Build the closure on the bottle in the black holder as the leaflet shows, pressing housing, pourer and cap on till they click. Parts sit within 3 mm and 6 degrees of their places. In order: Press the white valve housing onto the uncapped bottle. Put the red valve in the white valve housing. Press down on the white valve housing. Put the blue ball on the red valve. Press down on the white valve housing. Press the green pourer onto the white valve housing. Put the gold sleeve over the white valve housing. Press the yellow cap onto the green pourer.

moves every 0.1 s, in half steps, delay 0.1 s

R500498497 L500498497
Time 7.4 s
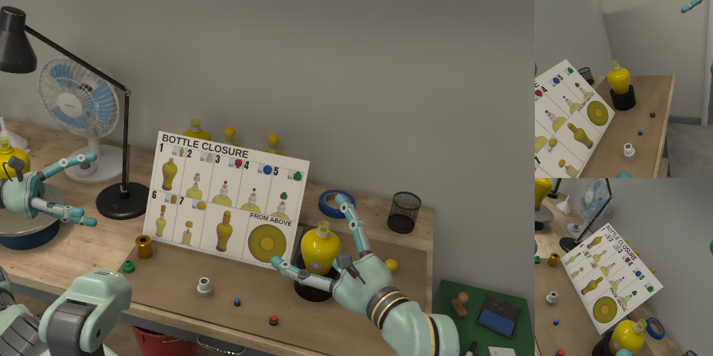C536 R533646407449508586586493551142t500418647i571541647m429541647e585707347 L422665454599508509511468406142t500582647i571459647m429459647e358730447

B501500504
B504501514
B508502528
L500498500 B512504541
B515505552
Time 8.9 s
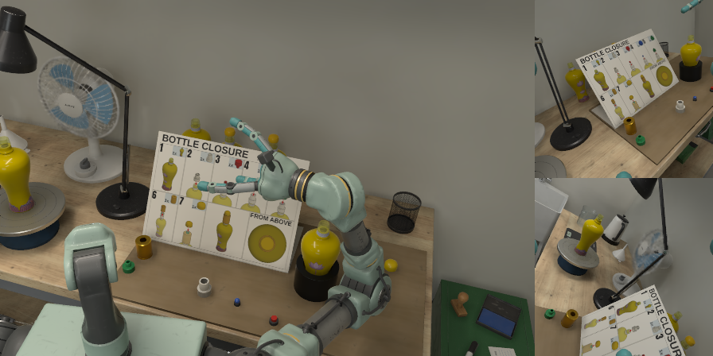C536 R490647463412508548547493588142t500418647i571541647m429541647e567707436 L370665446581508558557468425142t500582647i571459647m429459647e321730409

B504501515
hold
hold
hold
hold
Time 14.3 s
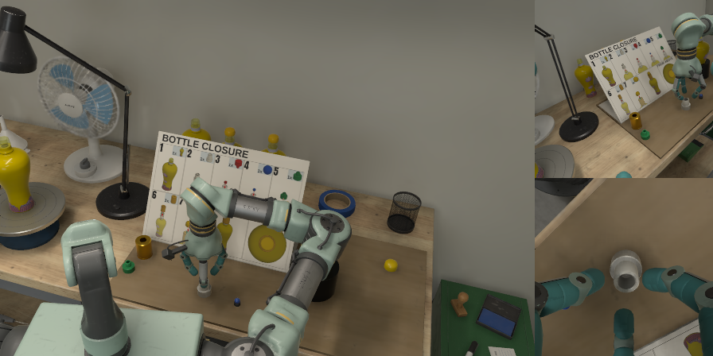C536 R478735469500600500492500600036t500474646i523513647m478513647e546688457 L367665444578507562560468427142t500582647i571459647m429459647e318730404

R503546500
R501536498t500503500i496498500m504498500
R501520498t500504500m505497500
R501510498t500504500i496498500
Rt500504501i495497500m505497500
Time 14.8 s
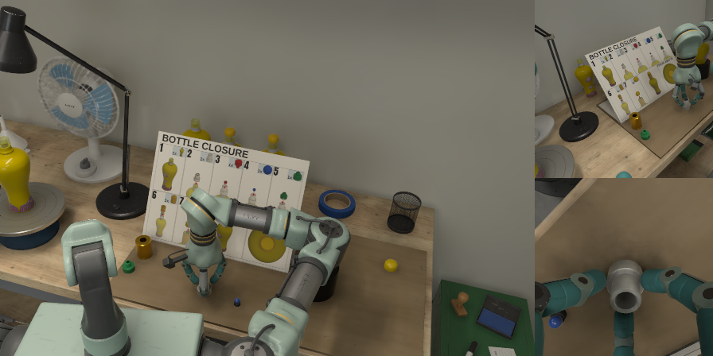C536 R478743470500600500492500600031t500476646i520512647m480512647e546693457 L367665444578508562560468427142t500582647i571459647m429459647e318730404

Rt500504501m505497500
Rt500505500i495497500m505497500
Rt500506500i499500500m501500500
Rt500503499i497499499m504498498
R501496498t500505497i492496496m509495495
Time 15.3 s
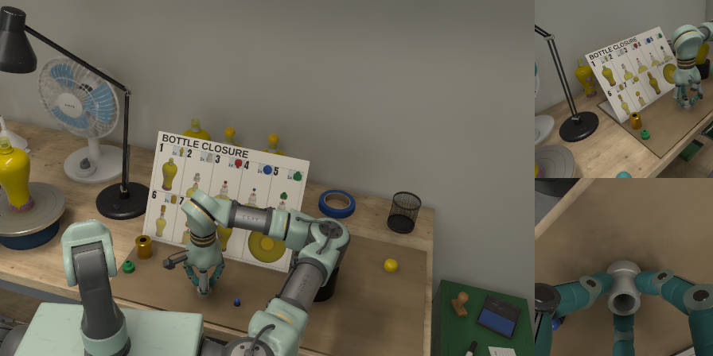C536 R477743470500600500492500600021t500481647i517509647m484509648e546694457 L367665444578508562560468427142t500582647i571459647m429459647e318730404

R502484497t500508496i487492493m513492493
R504468498t500510495i485492492m514491492
R515446497500508500500i486493493
R528428496500516500500m513492493
R546412495500526500500e530450480
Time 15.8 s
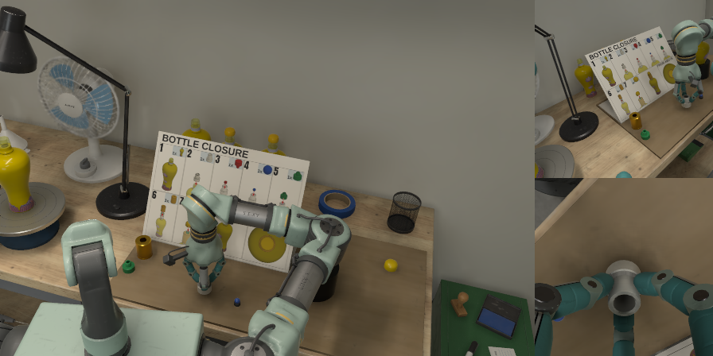C536 R478739470500600500493500600019t500482646i516509647m485508647e546690456 L367665444578508562560468427142t500582647i571459647m429459647e318730404

R559402495500534500500m513493493e542446472
R570400494500540500500e551446463
R575404494502540501500e553444457
R581412496503542500500e554450453
R585418497503542500500
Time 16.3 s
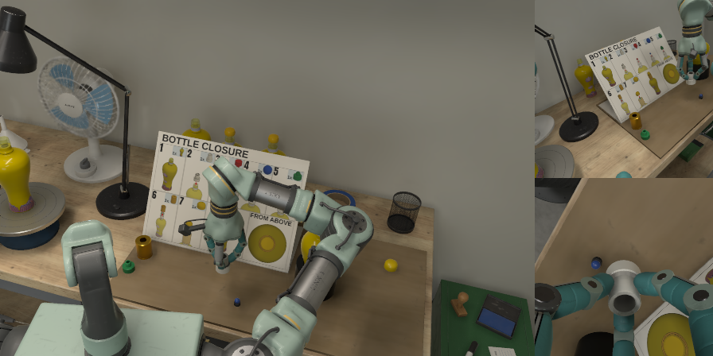C536 R491718469500600500519500598019t500482646i516509647m485508647e556678449 L367665444578507562560468427142t500582647i571459647m429459647e318730404

R590426498502542501500
R591430499502542501500
R597432501502542501500
R599430503500540500500
R602428508500540500500
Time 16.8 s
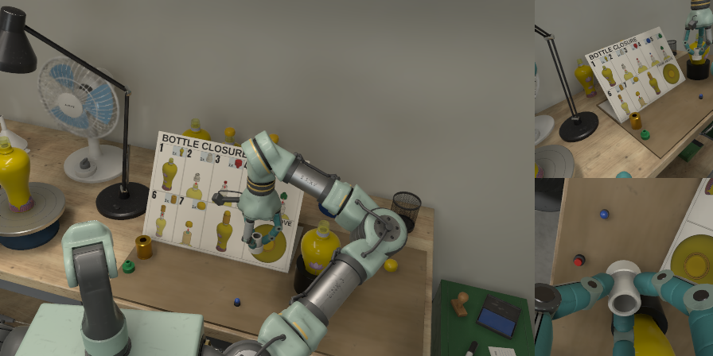C536 R511702470499600502550499587019t500482646i516509647m485509647e568669436 L367665444578507562560468427142t500582647i571459647m429459647e318730404

R601430512498540499500e526438437
R604436519497540498500e516436439
R603444524497540498500e506438449
R598458530498540499500e501458466
R587474534500536500500e496468479
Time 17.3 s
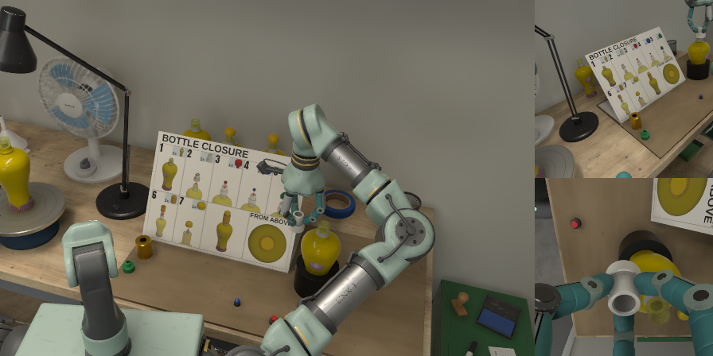C536 R533687473500600500574500567019t500482646i516509647m485509647e574656422 L367665444578507562560468427142t500582647i571459647m429459647e318730404

R568492530500528500500e496480489
R547504521501520498500
R524504511
R510502503501506498500
hold
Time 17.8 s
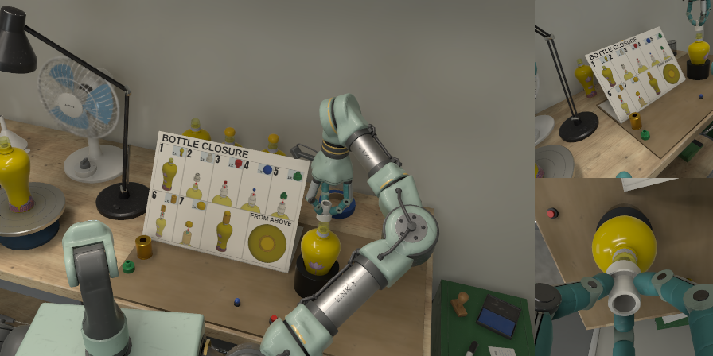C536 R547685479500600500586500551019t500482646i516509647m485509647e574652419 L367665444578508562560468427142t500582647i571459647m429459647e318730404

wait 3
R500498497
hold
hold
R499510494501500498500t500509496i486494493
R499520492504500495500
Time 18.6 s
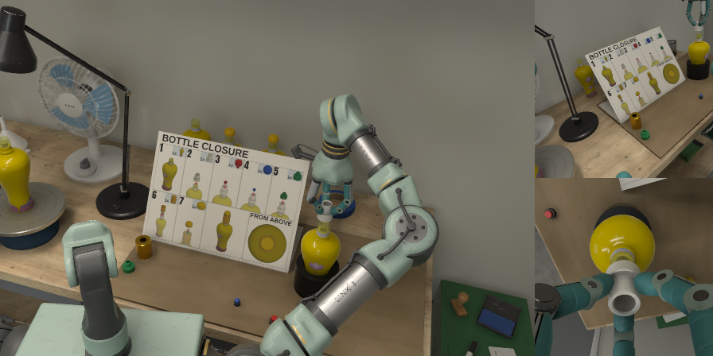C536 R547685479500600500587500550019t500482646i516509647m485509647e574652419 L367665444578508562560468427142t500582647i571459647m429459647e318730404

R500528493
R501530496
R501530496
R500530497
R501528498
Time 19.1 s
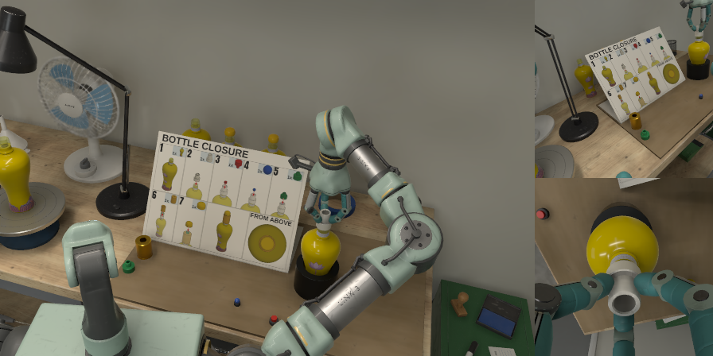C536 R547692479502600502587497550019t500482646i516509646m485508647e577656419 L367665444578508562560468427142t500582647i571459647m429459647e318730404

R501526498
R500528497
R501534498t500509496i487493494
R503534500
R504532498494500501500
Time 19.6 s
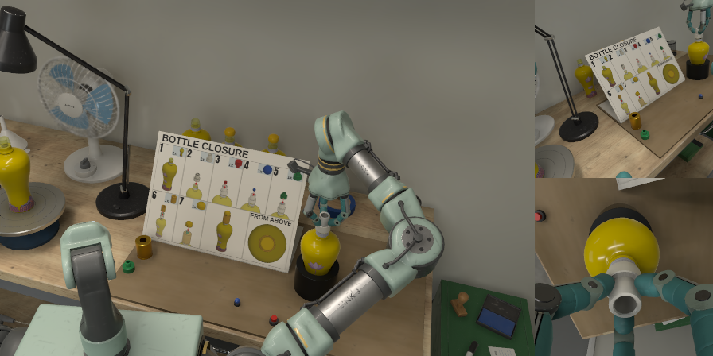C536 R547694479503600504587496550019t500483646i515510646m485509645e578658419 L367665444578507562560468427142t500582647i571459647m429459647e318730404

R504520498
R504510498
R504498498
R502488497
R501486496
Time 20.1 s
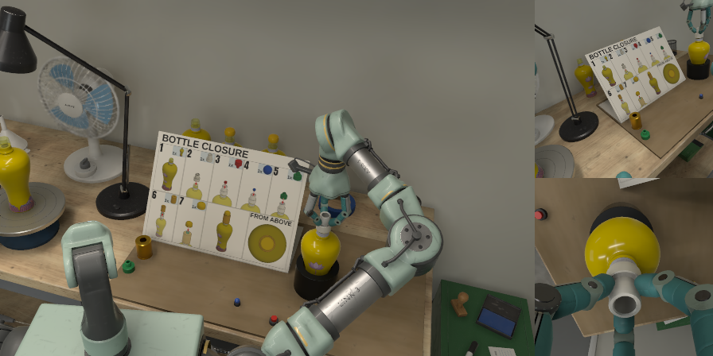C536 R547694479502600501587497550019t500483646i515509646m485509646e577657419 L367665445578508562560468427142t500582647i571459647m429459647e318730404

hold
hold
hold
hold
hold
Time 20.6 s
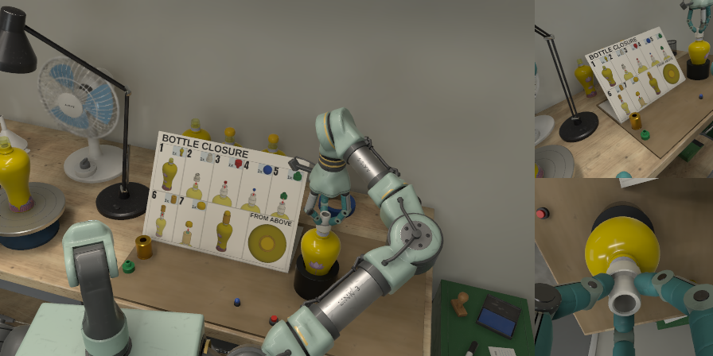C536 R547693479502600501587497550019t500483646i516509647m485509646e577656419 L367665444578508562560468427142t500582647i571459647m429459647e318730404

R501500498t500505498i493496497m507496497
R501504498t500501500i499500500m501500500
Rt500498500i501501500m499501500
Rt500497500i502501500m498501500
Rt500496499i503502499m497502499
Rt500498500
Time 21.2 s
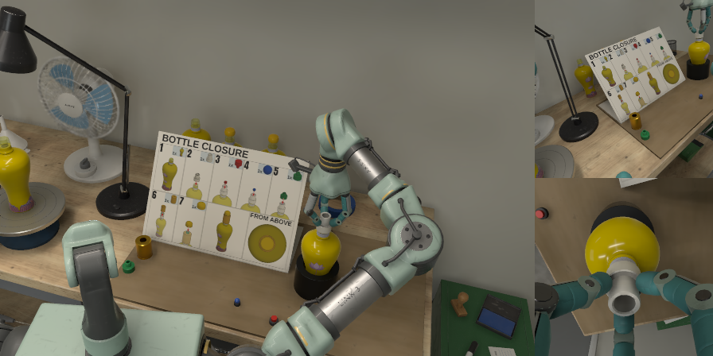C536 R547693479502600501587497550024t500480647i517510647m483510647e577657419 L367665444578508562560468427142t500582647i571459647m429459647e318730404

Rt500499500i502501500
R500496497t500499500
R500484497m499500500
R500470497t500499500
R491462496500496500500
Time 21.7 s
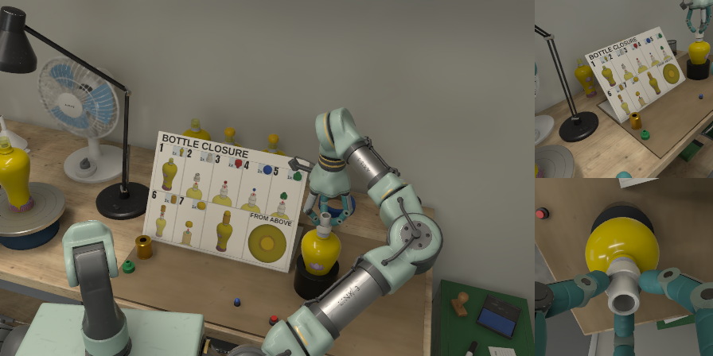C536 R547692479502600501587497550029t500477646i520512647m481511646e577656419 L367665444578508562560468427142t500582647i571459647m429459647e318730404

R480466490500494500500
R466486479500490500500
R457512464498486499500t500502500i498499500m502499500
R450542447498482499500t500503499i496497498m503498499
R449566435497480500500t500502500i498499500m502499500
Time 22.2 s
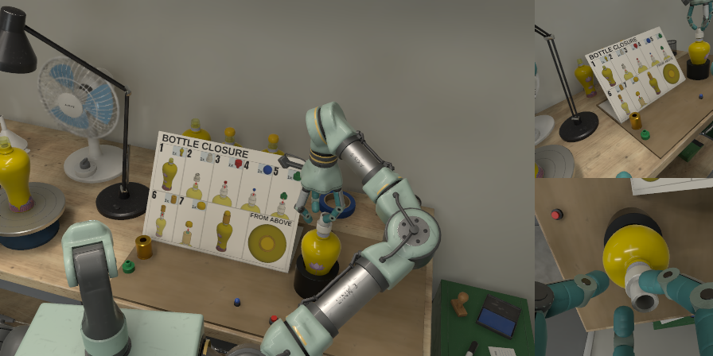C536 R541689475503600501583497556028t500478646i519511647m481511646e575653419 L367665444578508562560468427142t500582647i571459647m429459647e318730404

R453586433498478503500t500502499i496498498m503498499
R457598437498476506500t500500501i501500501m500500501
R461606442499480504500t500502499i497498499m503498499
R461608445499486504500t500498501i502501501m499501501
R461610445500492503500t500499501
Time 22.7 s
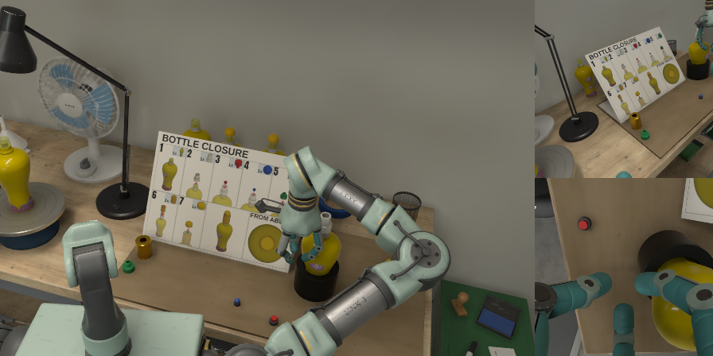C536 R530710461502600500573499569021t500481646i516509646m484509646e582666418 L367665444578508562560468427142t500582647i571459647m429459647e318730404

R463608446500494503500t500499501i502501501
R466606449
R470598454
R477580465499498502500
R485558476
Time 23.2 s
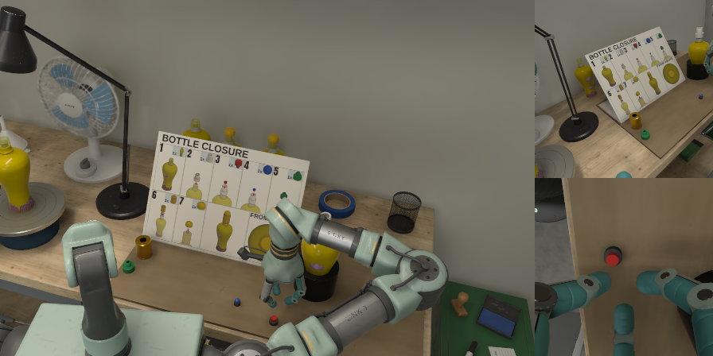C536 R522734451501600500570499571025t500479647i518510647m483510647e585679419 L367665444578508562560468427142t500582647i571459647m429459647e318730404

R494532488
hold
hold
hold
R498512499
R498526499
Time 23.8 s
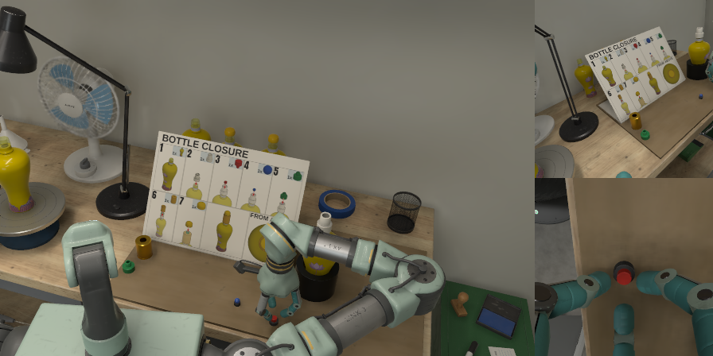C536 R521740449500600500570500572025t500479647i518510647m483510647e585683420 L367665444578508562560468427142t500582647i571459647m429459647e318730404

R498532499
R500524497t500505500i496498500m503498500
R500514497m504497500
R501508496t500505500i495497500m504497500
R501502498t500505500i495497500m505497500
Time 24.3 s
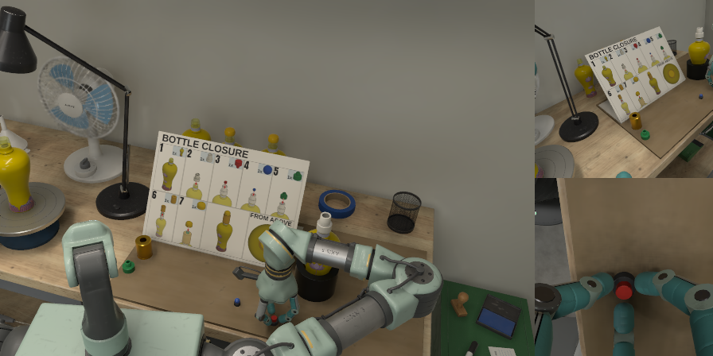C536 R521745449500600500570500572019t500483647i516509647m485509647e585686420 L367665444578508562560468427142t500582647i571459647m429459647e318730404

Rt500505500i495497500m505498500
Rt500505500i495497500m505497500
Rt500502499i497498498m503499498
Rt500505497i492496495m508496495
R501498498t500509495i488493492m512493492
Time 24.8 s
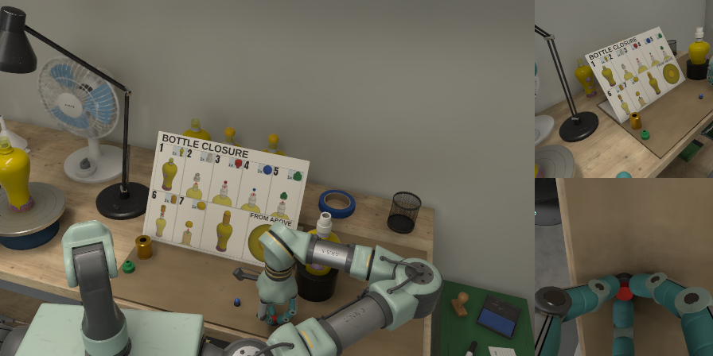C536 R521746449500600500570500572011t500487648i512507648m487507648e585686420 L367665444578508562560468427142t500582647i571459647m429459647e318730404

R501486498t500510494i487493492m513493492
R503468500502502501500t500509495m513493493
R508442503502504501500
R514422508500506500500
R521402519500510500500
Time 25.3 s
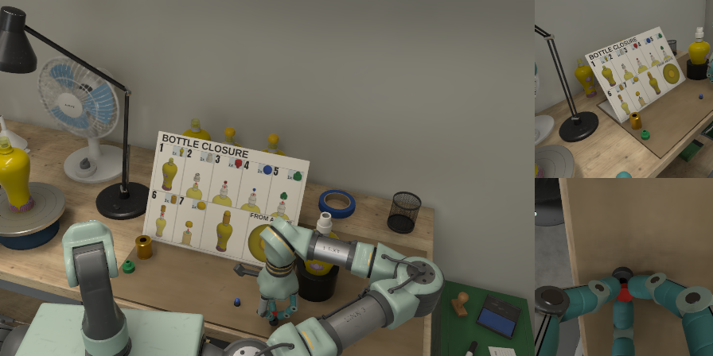C536 R521741449500600500570500571009t500488646i511506646m488506646e585684420 L367665444578508562560468427142t500582647i571459647m429459647e318730404

R527388523500514500500
R532380530500516500500
R534380531500518500500
R536382538498524499500
R537386544498528499500
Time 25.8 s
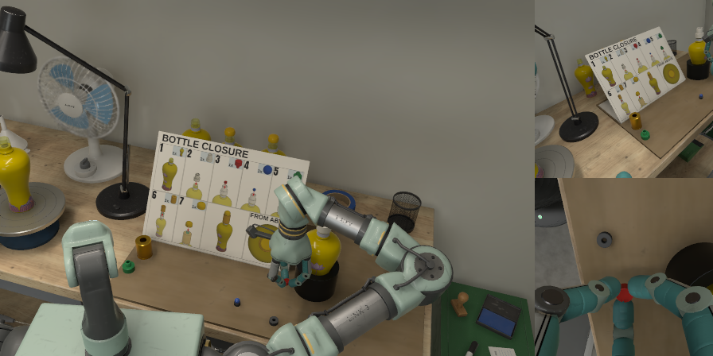C536 R527717455500600500577500563009t500488646i511506646m488506646e585673417 L367665444578508562560468427142t500582647i571459647m429459647e318730404

R541388549498534499500
R544392554500536500500
R549396555500536500500
R551402555501536498500
R555420553501534498500
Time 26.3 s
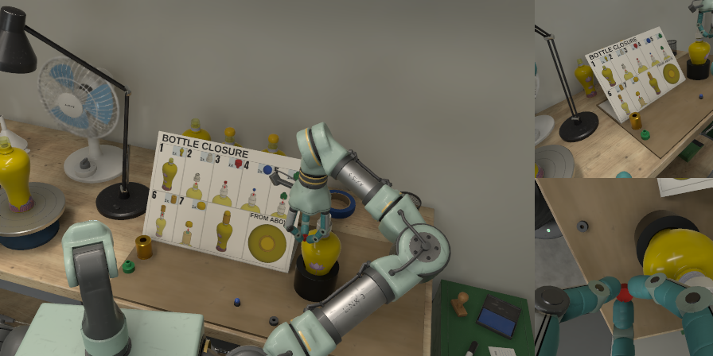C536 R536693467499600499591501542009t500488646i511506646m488506646e579658417 L367665444578508562560468427142t500582647i571459647m429459647e318730404

R554444551501530498500
R544476544501522498500
R533500533501516498500
R519508517
hold
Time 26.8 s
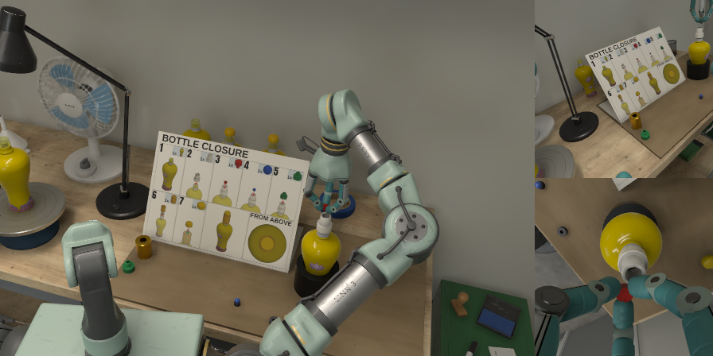C536 R546682477500600499597501522009t500488646i511506646m488506646e574650418 L367665444578508562560468427142t500582647i571459647m429459647e318730404

hold
R500498497
hold
hold
R498506499
